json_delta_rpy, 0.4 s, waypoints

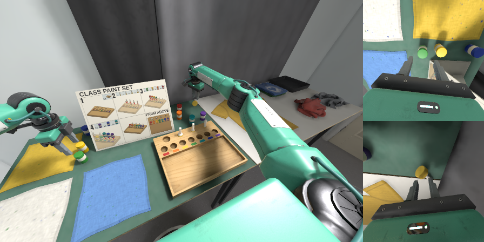R 817 -437 73, 6 -12 -99, 94 33 2, 27. L 604 274 111, 1 -1 -100, 99 -17 1, 56. Base. Camera 134 -33 532, 69 -29 -66, -39 -92 0

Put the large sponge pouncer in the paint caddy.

{"right": {"position": {"x": 15.3, "y": -11.0, "z": -19.0}, "rotation": {"roll": -3.2, "pitch": -0.2, "yaw": 28.5}, "grip": 0.27}, "left": {"position": {"x": 0.1, "y": 0.2, "z": -0.1}, "rotation": {"roll": 0.0, "pitch": 0.0, "yaw": -0.1}}}
